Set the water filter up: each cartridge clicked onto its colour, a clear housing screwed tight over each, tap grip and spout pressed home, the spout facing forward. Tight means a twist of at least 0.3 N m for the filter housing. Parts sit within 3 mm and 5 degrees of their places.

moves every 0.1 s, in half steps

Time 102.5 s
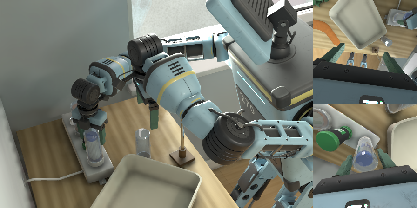C539 R441760516500600500592500460072e491706576 L492695476500600499467501594110e540669424

hold
hold
hold
R500500500502454500500
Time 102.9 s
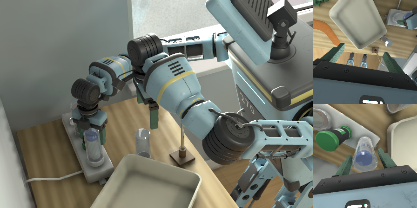C539 R441760516500600500593500464072e491706576 L492695476500600499467501594110e540669424

R498500500502408500500
R498500500500392500500
R500500500500392500500e500492502
R502500500500392500500
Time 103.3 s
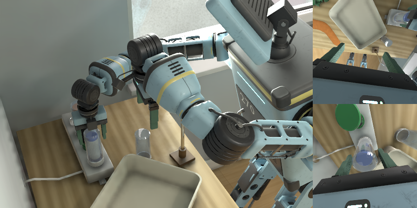C539 R441760516500600500590500543072e491706575 L492695476500600499467501594110e540668424

R500498500500390500500
R500502500500390498500
R500500500500390500500e498492500
R500500500500390500500
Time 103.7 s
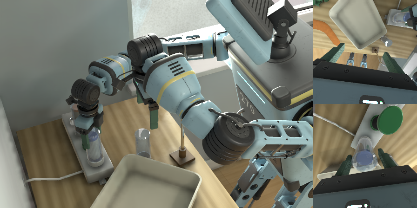C539 R441760516500600500529500596072e491705576 L492695476500600499467501594110e540668424

R500500500500390500500
R500502498502390500500
R500500500502390500500e498492500
R500498500500390500500
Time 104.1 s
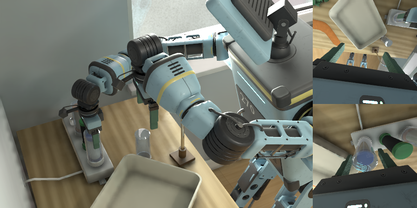C539 R441760516500600500448500585072e491704576 L492695476500600499467501594110e540668424

R500500500500390500500
R500500500500392500500
R500500500502390500500e498492500
R500500500502390500500
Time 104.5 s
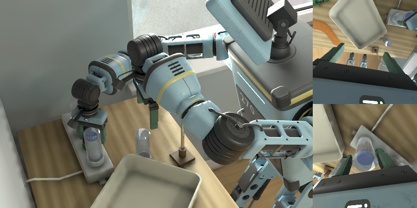C539 R441760516500600500402499519072e490703576 L492695476500600499467501594110e540669424

R500500500500390498500
R500500500500390498500
R500500500500390500500e500494500
R500500500500390502500
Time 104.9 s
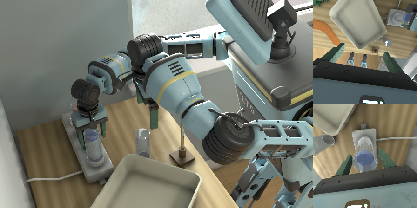C539 R441760516500600500420500440072e490702576 L492695476500600499467501594110e540669424

R500500500500392500500
R500502500502390500500
R500500500500390500500e500492500
R500500500500390500500
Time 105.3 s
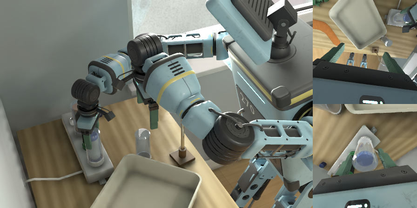C539 R441760516500600500490500400072e490702576 L492695476500600499467501594110e540668424

R500500500500390500500
R500502500500392500500
R500500500500396500500
R500500500500428500500e498494501
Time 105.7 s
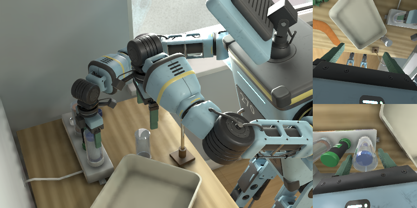C539 R441760516500600500563500422072e490702576 L492695476500600499467501594110e540668424

R500500500500464500480
R500498500500486500500
hold
R500500500
hold
R500500500500500500494
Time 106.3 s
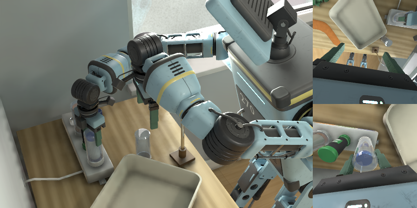C539 R441760516500600500570500429057e490701576 L492695476500600499467501594110e540669424

hold
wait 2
R500500500500546500500
R500500500500592500500
R500500500500608500500
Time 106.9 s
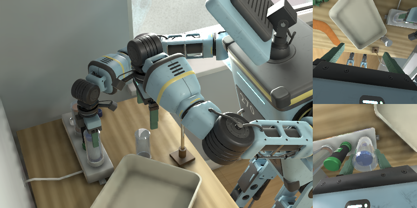C539 R441760516500600500533500406057e490702576 L492695476500600499467501594110e540669424

R500500500500610500500e500498500
R500500500500610500500
R500500500500610500500
R500500500500610500500
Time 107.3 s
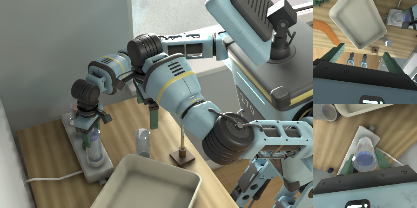C539 R441760516500600500452500412057e490702576 L492695476500600499467501594110e540669424

R500500500500610500500e500498500
R500500500500608502500
R500500500500610502500
R500500500500610502500
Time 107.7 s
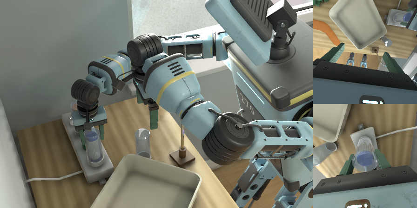C539 R441760516500600500403500476057e490703575 L492695476500600499467501594110e540669424

R500500500500610502500e502500500
R500500500500610502500
R500500500500610502500
R500500500500610502500e499502504
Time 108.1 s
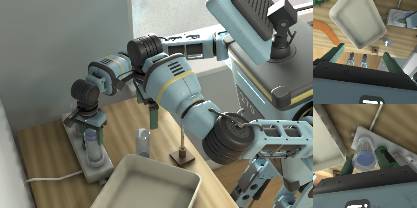C539 R441760516501600500417500556057e491703575 L492695476500600499467501594110e540668424

R500500500500608502500
R500500502500610502500
R500500502500610502500
R500500500500610502500e500500502
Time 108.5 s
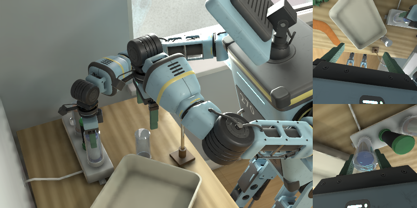C539 R441760516501600500485500599057e491705575 L492695476500600499467501594110e540669424

R500500500500610502500
R500500500500610502500
R500500500500610502500
R500500500500610502500e500500500
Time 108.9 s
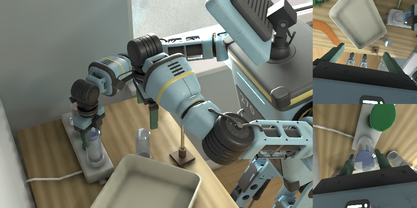C539 R441761516500600500564500577057e491706575 L492695476500600499467501594110e540669424

R500500500500610500500
R500500500500610500500
R500500500500610500500
R500500500500610500500e500502502
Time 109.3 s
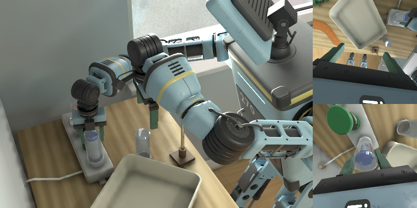C539 R441761516500600500600500505057e491707575 L492695476500600499467501594110e540669424

R500500500500604500500
R500500500500572500500
R500500500500536500515
R500500500500514500500
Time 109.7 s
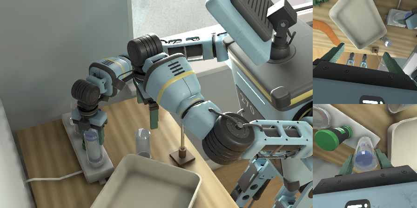C539 R441761516500600500592500461068e491707575 L492695476500600499467501594110e540669424

hold
hold
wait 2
R500500500500454500500
R500500500502408500500
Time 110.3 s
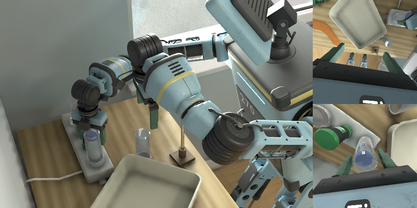C539 R441761516500600500596500474072e491707575 L492695476500600499467501594110e540669424

R500500500502394500500e500490500
R500500500500390500500
R500500500500390500500
R500502500500390498500
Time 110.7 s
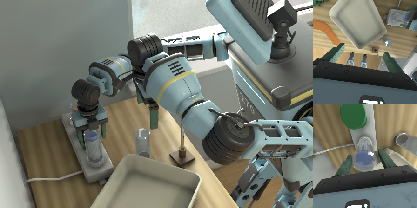C539 R441761516500600500585500553072e491706575 L492695476500600499467501594110e540669424

R500500500500390500500e498490501
R500498500500390500500
R500500500500390500500
R500500500500390500500
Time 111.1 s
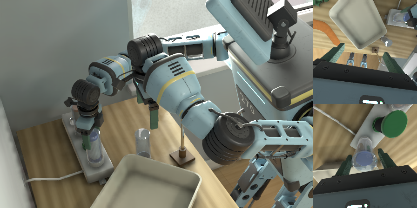C539 R441761516500600500518500598072e491705576 L492695476500600499467501594110e540669424

R500500500500390500500e498492500
R500500500502392500500
R500500500502392500500
R500502500500392498500
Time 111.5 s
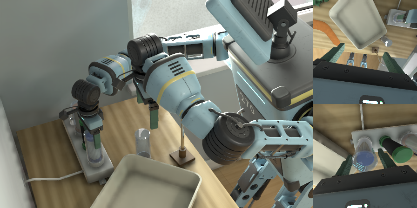C539 R441761516500600500440500580072e491704576 L492695476500600499467501594110e540668424

R500500500500390500500e498494500
R500500500500390500500
R500498500500390500500
R500500500500390500500
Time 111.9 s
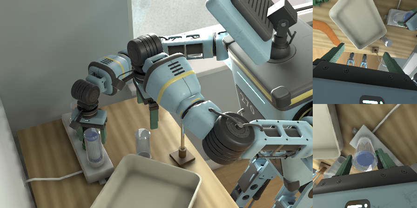C539 R441761516500600500400500509072e491703576 L492695476500600499467501594110e540668424

R500500500502392500500e500492500
R500500500502392500500
R500498500500390500500
R500500500500390500500
